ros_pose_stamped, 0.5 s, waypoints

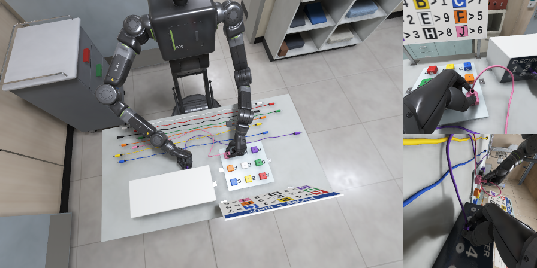R 616 -130 49, 84 1 -55, -1 100 0, 0, tips 20 35 124, 17 57 125, 7 45 62, -10 43 56, -22 41 51. L 580 102 51, 11 -55 -83, -99 -17 -2, 0, tips 17 -37 124, 16 -59 125, 7 -45 62, -10 -43 56, -22 -42 51. Base. Camera 810 -48 1003, -36 3 -93, 19 98 -5
right_pose: {position: {x: 0.6163, y: -0.1296, z: 0.0488}, orientation: {x: -0.004, y: 0.880, z: 0.004, w: 0.476}}
right_gripper: {position: 0.0004}
right_thumb: {thumb_x: 0.0198, thumb_y: 0.0353, thumb_z: 0.1241}
right_index: {index_x: 0.0166, index_y: 0.0565, index_z: 0.1246}
right_middle: {middle_x: 0.0066, middle_y: 0.0449, middle_z: 0.0624}
right_ring: {ring_x: -0.0101, ring_y: 0.0429, ring_z: 0.0561}
right_little: {little_x: -0.0218, little_y: 0.0414, little_z: 0.0511}
left_pose: {position: {x: 0.5800, y: 0.1019, z: 0.0509}, orientation: {x: 0.729, y: -0.618, z: 0.231, w: 0.181}}
left_gripper: {position: 0.0000}
left_thumb: {thumb_x: 0.0168, thumb_y: -0.0372, thumb_z: 0.1238}
left_index: {index_x: 0.0161, index_y: -0.0587, index_z: 0.1251}
left_middle: {middle_x: 0.0069, middle_y: -0.0450, middle_z: 0.0624}
left_ring: {ring_x: -0.0101, ring_y: -0.0432, ring_z: 0.0561}
left_little: {little_x: -0.0220, little_y: -0.0422, little_z: 0.0507}
base: {forward: 0.0000, left: 0.0000, turn_left: 0.000}

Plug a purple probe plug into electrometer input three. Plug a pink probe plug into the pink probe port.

right_pose: {position: {x: 0.6313, y: -0.1328, z: 0.0515}, orientation: {x: 0.000, y: 0.878, z: -0.002, w: 0.478}}
right_gripper: {position: 0.0000}
right_thumb: {thumb_x: 0.0198, thumb_y: 0.0745, thumb_z: 0.1030}
right_index: {index_x: 0.0238, index_y: 0.0207, index_z: 0.1025}
right_middle: {middle_x: 0.0064, middle_y: 0.0443, middle_z: 0.0629}
right_ring: {ring_x: -0.0101, ring_y: 0.0421, ring_z: 0.0565}
right_little: {little_x: -0.0207, little_y: 0.0398, little_z: 0.0527}
left_pose: {position: {x: 0.5773, y: 0.1025, z: 0.0296}, orientation: {x: 0.735, y: -0.616, z: 0.216, w: 0.183}}
left_thumb: {thumb_x: 0.0197, thumb_y: -0.0754, thumb_z: 0.1030}
left_index: {index_x: 0.0237, index_y: -0.0215, index_z: 0.1032}
left_middle: {middle_x: 0.0068, middle_y: -0.0450, middle_z: 0.0622}
left_ring: {ring_x: -0.0107, ring_y: -0.0428, ring_z: 0.0564}
left_little: {little_x: -0.0216, little_y: -0.0422, little_z: 0.0506}
base: {forward: 0.0002, left: 0.0002, turn_left: 0.000}
